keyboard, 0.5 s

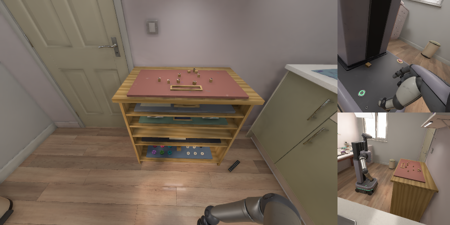R 124 873 3, 8 88 -47, -98 -1 -19, 39, tips 13 4 104, 12 75 106, 5 37 62, -8 34 55. Base. Head 0 40. Camera 1227, 0 64 77, 100 0 0

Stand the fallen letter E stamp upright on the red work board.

> a41 f38 s83 k4 e2 l1 x1
